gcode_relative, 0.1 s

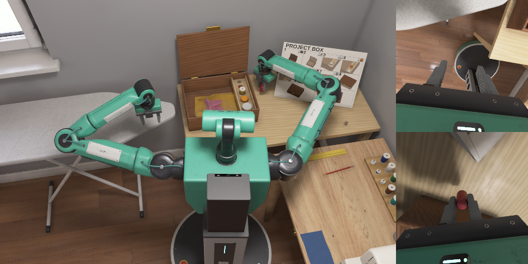R 686 -222 881, 1 -1 -100, -76 -65 0, 23. L 327 329 1055, 0 0 -100, 17 -98 0, 60. Base. Camera -711 64 2430, 58 3 -82, 2 -100 -3

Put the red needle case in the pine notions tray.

T1 G91 G1 X1.9 Y6.8 Z16.6 A-0.1 B0.0 C5.8 S12.8
